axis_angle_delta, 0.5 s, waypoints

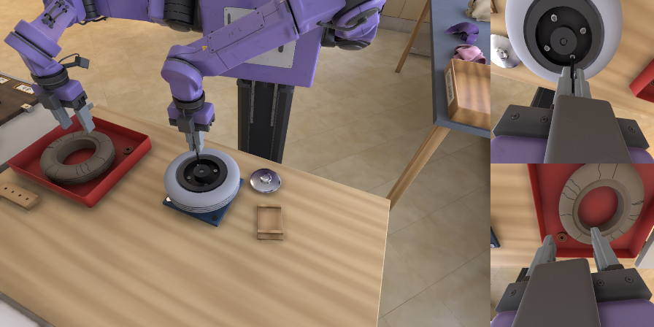R 430 -420 171, 0 0 -100, 0 -100 0, 56. L 412 -103 151, 0 0 -100, -3 -100 0, 8. Base. Camera 888 120 637, -67 -13 -73, -21 98 2

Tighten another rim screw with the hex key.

right position: 0.0 0.0 0.0
left position: 0.2 -0.3 0.1; rotation: -0.01 -0.01 1.00 48.2; gripper: 0.0
base: 0.0 0.0 0.0
